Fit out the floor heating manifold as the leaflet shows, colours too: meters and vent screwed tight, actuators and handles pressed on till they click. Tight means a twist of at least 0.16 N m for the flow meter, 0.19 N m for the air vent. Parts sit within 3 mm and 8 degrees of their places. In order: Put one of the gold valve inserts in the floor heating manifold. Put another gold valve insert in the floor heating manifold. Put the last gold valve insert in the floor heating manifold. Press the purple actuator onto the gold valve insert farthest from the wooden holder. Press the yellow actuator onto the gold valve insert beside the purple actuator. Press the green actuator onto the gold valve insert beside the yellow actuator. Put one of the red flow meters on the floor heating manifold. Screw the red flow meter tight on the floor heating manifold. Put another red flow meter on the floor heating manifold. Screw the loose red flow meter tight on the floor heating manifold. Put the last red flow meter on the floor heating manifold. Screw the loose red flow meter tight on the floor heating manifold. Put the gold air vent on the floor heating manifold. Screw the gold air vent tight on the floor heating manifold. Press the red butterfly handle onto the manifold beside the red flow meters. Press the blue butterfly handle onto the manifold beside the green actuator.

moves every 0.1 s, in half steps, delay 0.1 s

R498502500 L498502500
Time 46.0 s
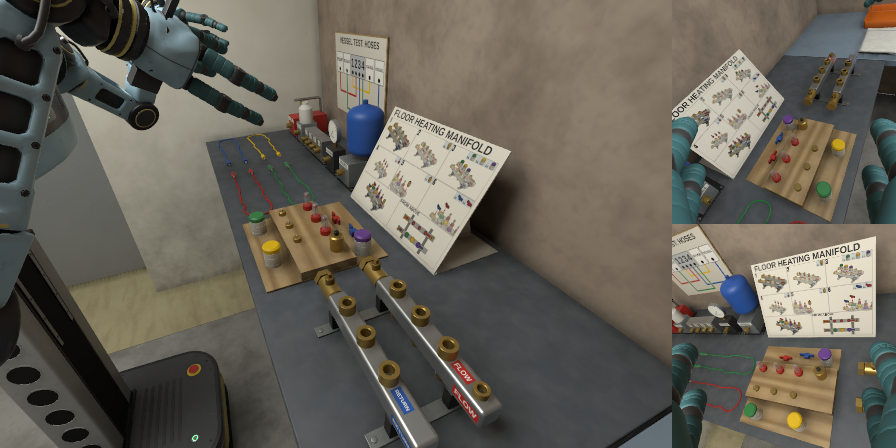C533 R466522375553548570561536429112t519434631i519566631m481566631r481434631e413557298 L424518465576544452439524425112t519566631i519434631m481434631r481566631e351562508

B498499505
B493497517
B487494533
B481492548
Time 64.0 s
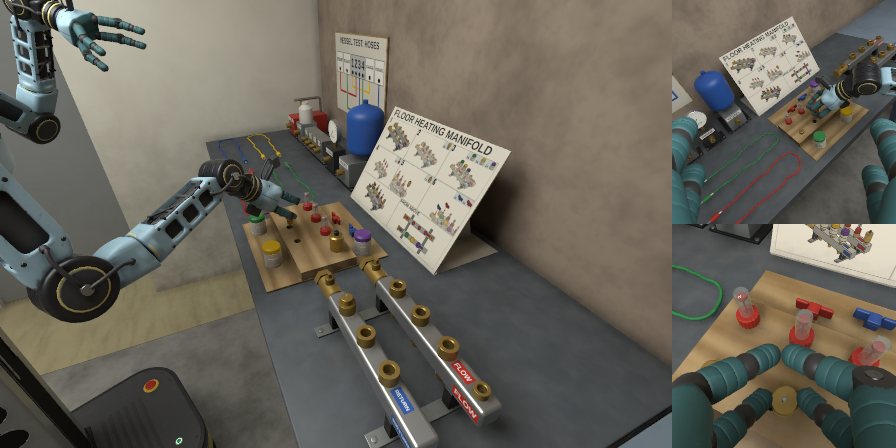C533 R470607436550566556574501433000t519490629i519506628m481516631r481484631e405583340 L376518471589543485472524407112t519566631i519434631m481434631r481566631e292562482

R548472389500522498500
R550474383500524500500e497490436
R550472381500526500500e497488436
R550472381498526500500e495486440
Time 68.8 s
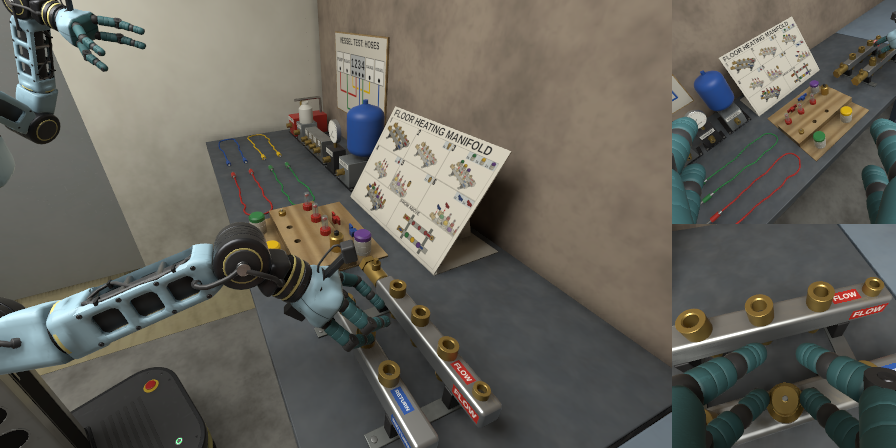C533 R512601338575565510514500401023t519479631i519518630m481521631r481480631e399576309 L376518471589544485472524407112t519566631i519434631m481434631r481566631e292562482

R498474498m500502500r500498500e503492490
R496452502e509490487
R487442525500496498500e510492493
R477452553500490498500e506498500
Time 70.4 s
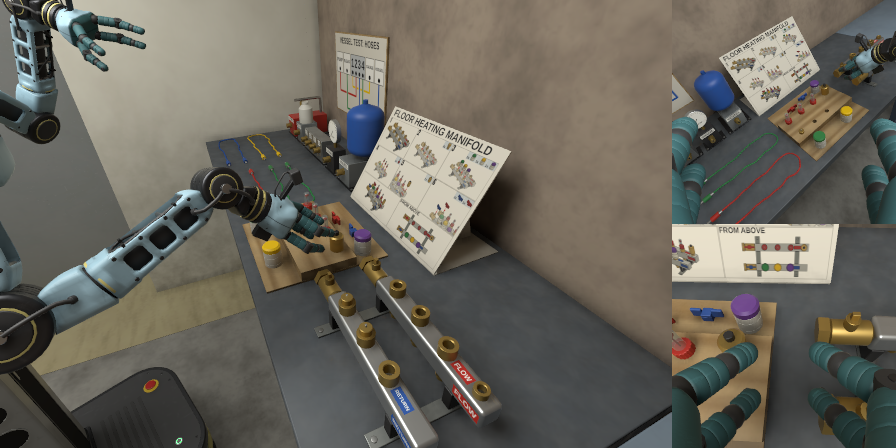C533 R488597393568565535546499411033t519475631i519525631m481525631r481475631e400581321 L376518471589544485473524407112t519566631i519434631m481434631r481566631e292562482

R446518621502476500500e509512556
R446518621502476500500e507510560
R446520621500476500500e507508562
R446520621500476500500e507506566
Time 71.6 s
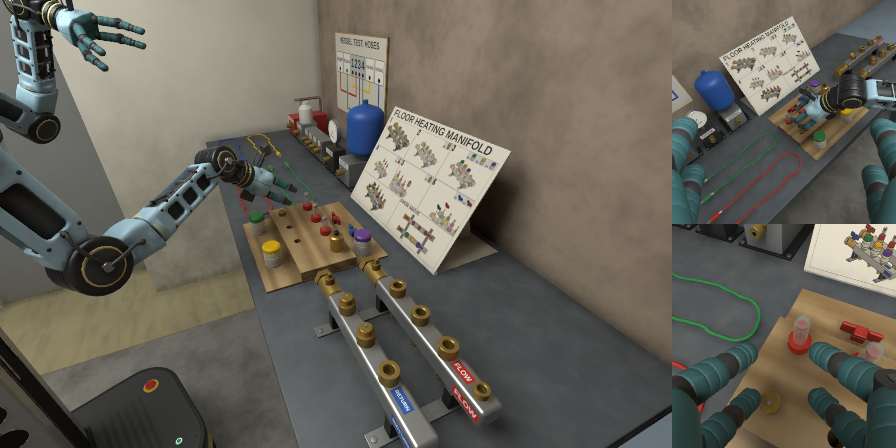C533 R462606454550564558576499435033t519475631i519525631m481525631r481475631e403583354 L376518471589544485473524407112t519566631i519434631m481434631r481566631e292562482

hold
hold
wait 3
R500502496
hold
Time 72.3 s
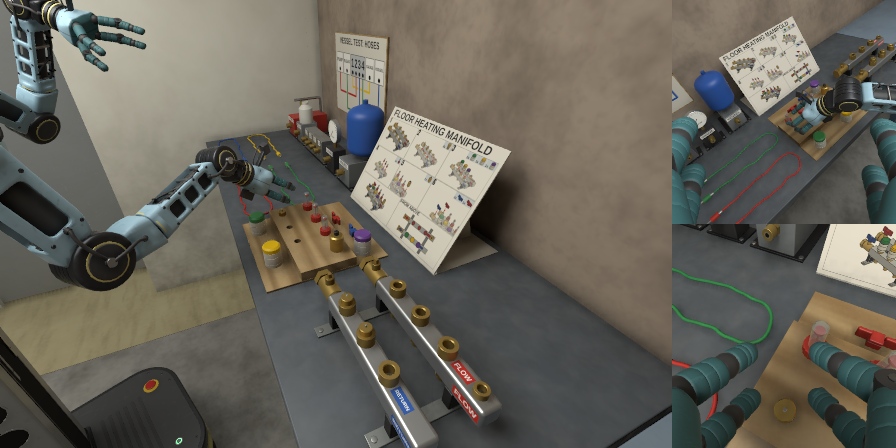C533 R461606457549564559577500436033t519475631i519525631m481525631r481475631e403583355 L376518471589544485472524407112t519566631i519434631m481434631r481566631e292562482

hold
hold
R498524498498500502500
R498544496
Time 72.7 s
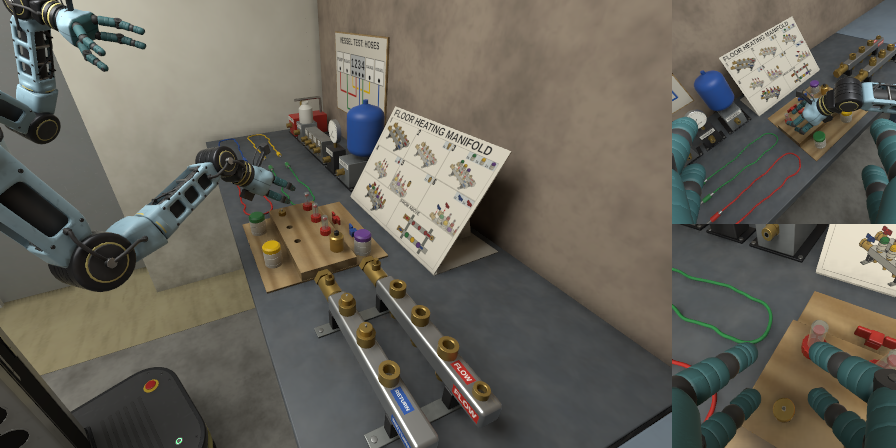C533 R461607456549564559577500436033t519475631i519525631m481525631r481475631e403583355 L376518471589544485472524407112t519566631i519434631m481434631r481566631e292562482

R498558496
R498556496
R498540496
R498522498
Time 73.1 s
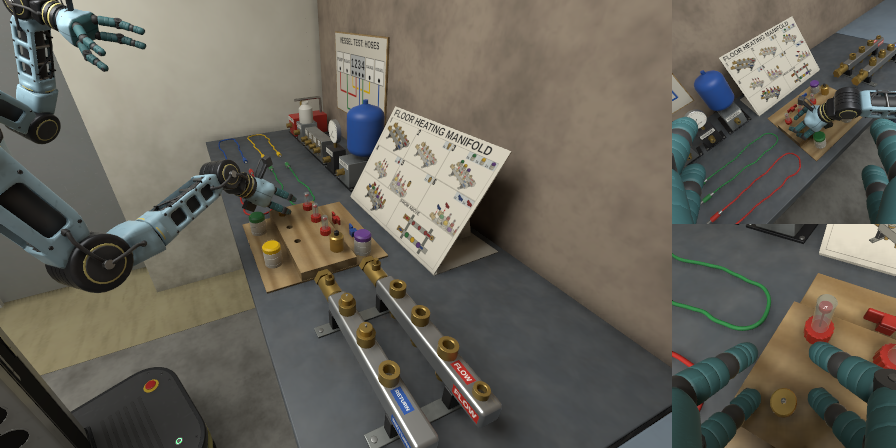C533 R461616456549565559577500436033t519475631i519525631m481525631r481475631e401584355 L376518471589544485472524407112t519566631i519434631m481434631r481566631e292562482

hold
hold
hold
R500502498t500506500i500494500m500494500r500505500
R500500498t500512500i500488500m500488500r500511500
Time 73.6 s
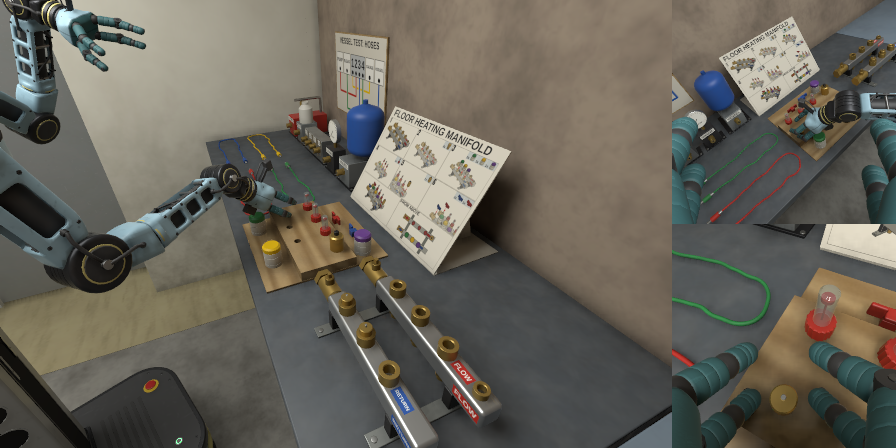C533 R461617456549565559577500436033t519475631i519525631m481525631r481475631e401584355 L376518471589543485472524407112t519566631i519434631m481434631r481566631e292562482

Ri500489500m500488500r500511500
Rt500503499i500494499m500495499r500505499
Rt500506498i500490497m500490497r500510497
Rt500505497i500491496m500490496r500510496
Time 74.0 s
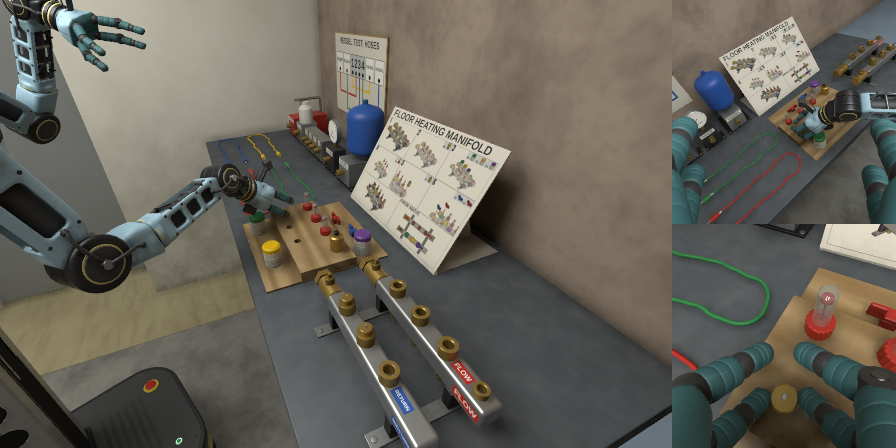C533 R461617456549565559577500436012t519485631i519514631m481517631r481483631e401584355 L376518471589544485472524407112t519566631i519434631m481434631r481566631e292562482

Rt500506498m500490496r500510496
R498498498
R498486498t500501500r500510497e508498498
R500470498i500499500
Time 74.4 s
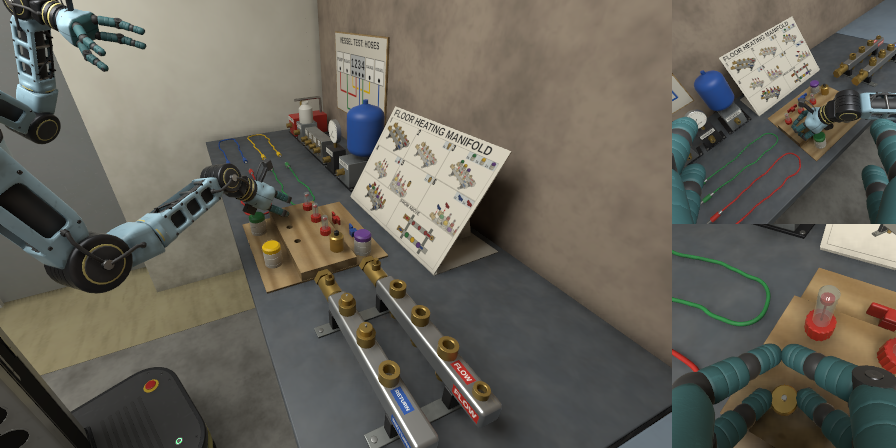C533 R461617456548565559577500436000t519491629i519506628m481516631r481484631e401584355 L376518471589544485472524407112t519566631i519434631m481434631r481566631e292562482

R500458500
R502454498
R503448490500502500500
R511446473500504500500
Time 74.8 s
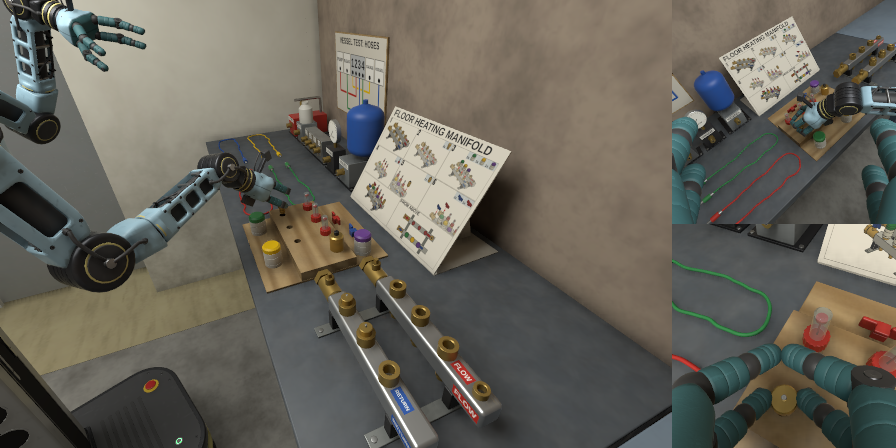C533 R461610456549565559577500436000t519491629i519506628m481516631r481484631e402583355 L376518471589544485472524407112t519566631i519434631m481434631r481566631e292562482

R523456443500510500500
R537468410500516500500e505506444
R546478387500520500500e502504428
R550482379500522500500e500502424
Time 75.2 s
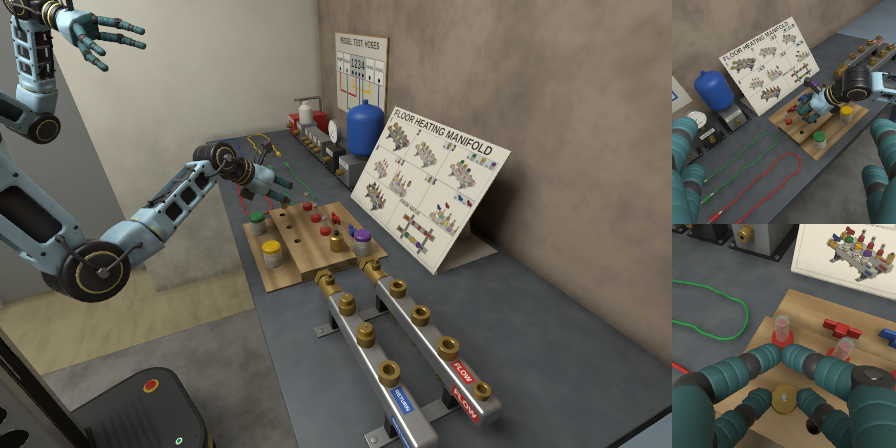C533 R466602445552565556573500432000t519491629i519506628m481516631r481484631e403584350 L376518471589543485472524407112t519566631i519434631m481434631r481566631e292562482

R552482377500522500500
R552482377500522500500
R554482377500522498500
R554482379500522498500
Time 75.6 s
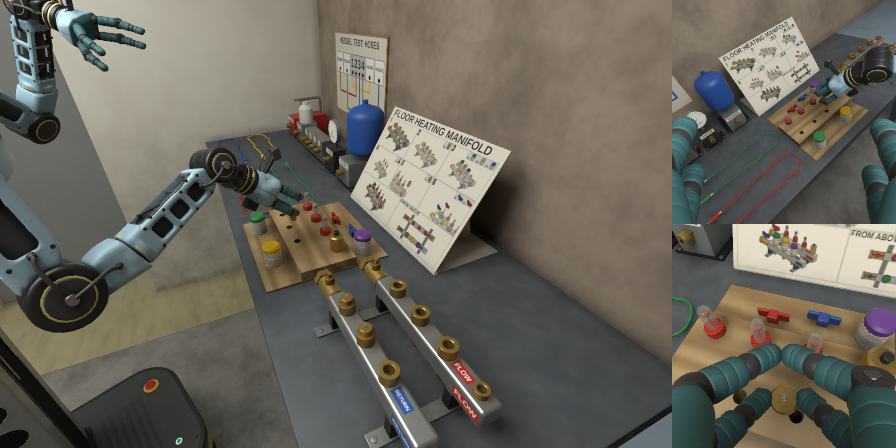C533 R475598424558565549564501423000t519491629i519506628m481516631r481484631e403584337 L376518471589543485472524407112t519566631i519434631m481434631r481566631e292562482

R554482377498522500500e497488436
R552482377498522500500e499486438
R552482377498524500500e497484440
R552482377500524500500
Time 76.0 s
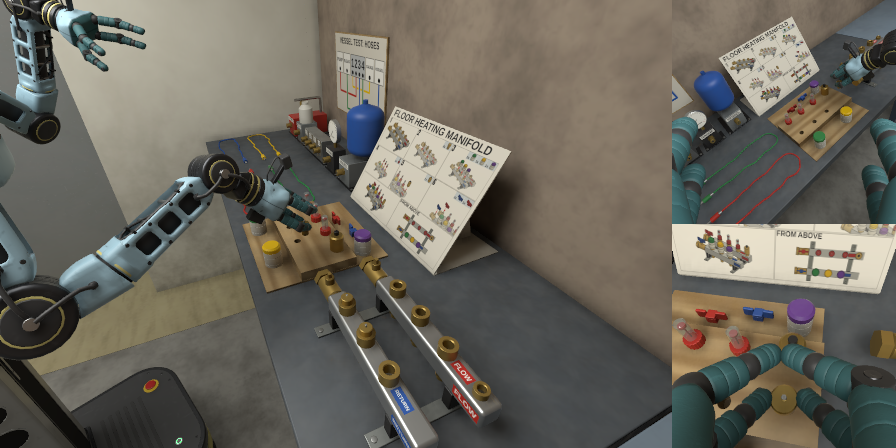C533 R484595403564565541554500416000t519491629i519506628m481516631r481484631e402582326 L376518471589543485472524407112t519566631i519434631m481434631r481566631e292562482

R552482377500524500500
R552482377500522498500
R552482377498522498500e496482458
R554482377498522498500e498482460
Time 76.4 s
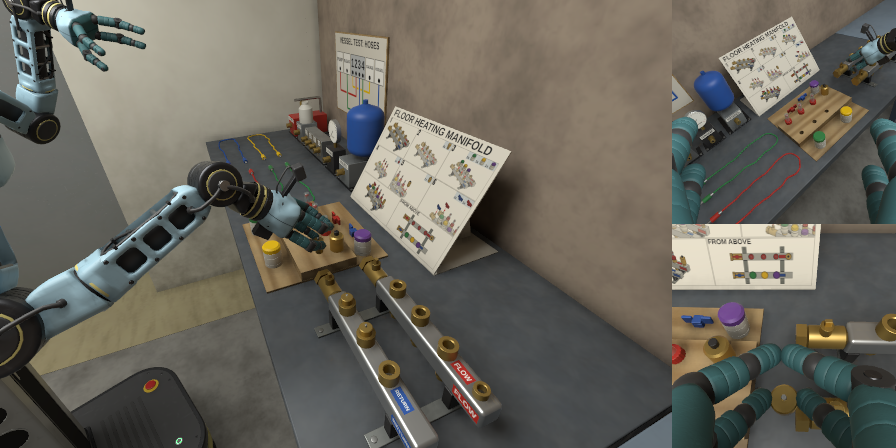C533 R493591382569565533542501409000t519491629i519506628m481516630r481484631e400579317 L376518471589543485472524407112t519566631i519434631m481434631r481566631e292562482

R554482377498524500500e502482466
R552482377500524500500e502484470
R552482377500524500500e505484474
R550482377498522500500e507484478
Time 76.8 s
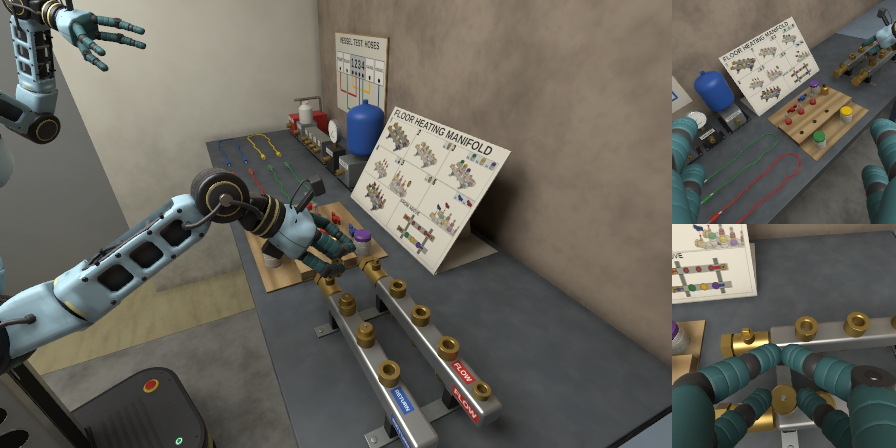C533 R502588360573565523530500405000t519491629i519506628m481516630r481484631e400576310 L376518471589543485472524407112t519566631i519434631m481434631r481566631e292562482

R552482377498522500500e511482479
R552482379498522498500e513482481
R552482379500522498500e517482483
R548486383500522500500e519482487
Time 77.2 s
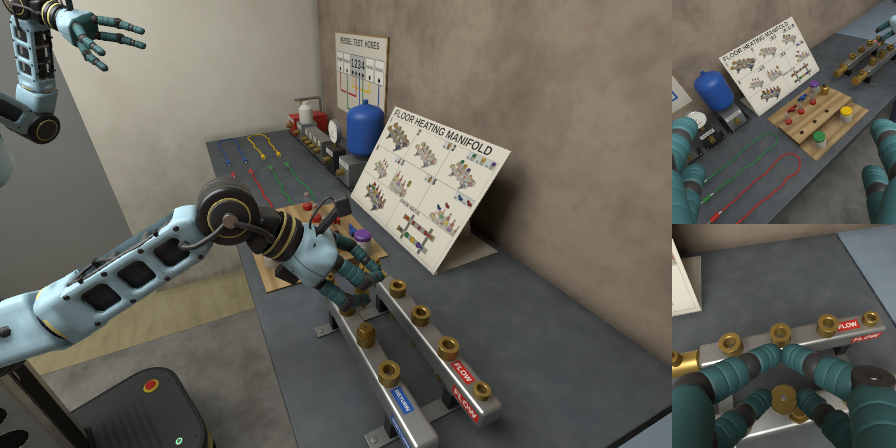C533 R511585339575565514518500402000t519491629i519506628m481516630r481484631e402573306 L376518471589543485472524407112t519566631i519434631m481434631r481566631e292562482

R539508402498520500500e514490491
R528532426498514500500
R516552457498508498500
R507556480
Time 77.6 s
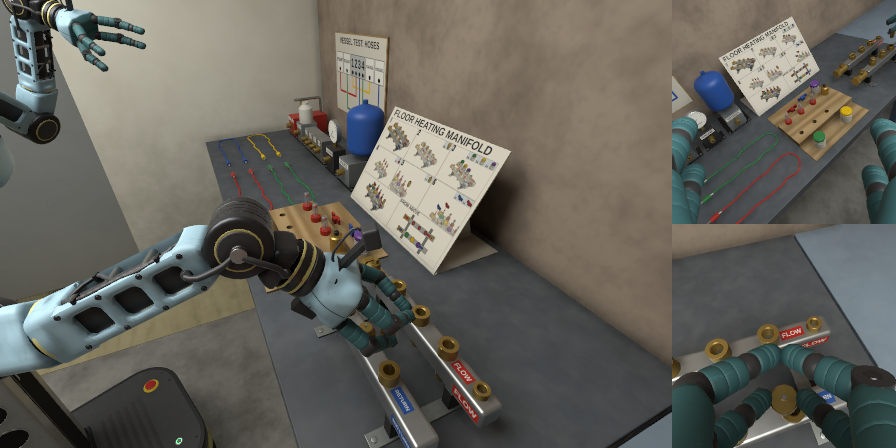C533 R518586323576565506508500400000t519491629i519506628m481516630r481484631e404571304 L376518471589544485472524407112t519566631i519434631m481434631r481566631e292562482

R500542494
R498522500500502500500
R498508500
hold
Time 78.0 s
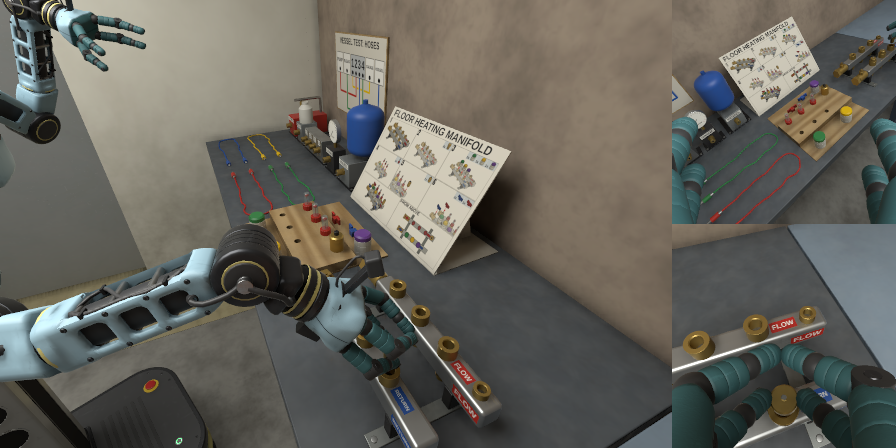C533 R519593321576564505507500400000t519491629i519506628m481516630r481484631e403572306 L376518471589544485472524407112t519566631i519434631m481434631r481566631e292562482

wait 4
R498500502
hold
hold
hold
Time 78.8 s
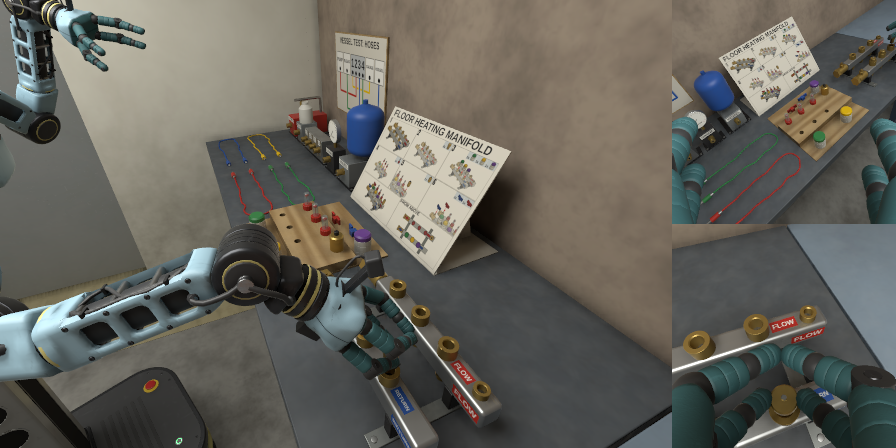C533 R519593322576565505506500400000t519491629i519506628m481516630r481484631e403573306 L376518471589544485472524407112t519566631i519434631m481434631r481566631e292562482

R498510500
R496522498
R496528498
R496530498
R498530500
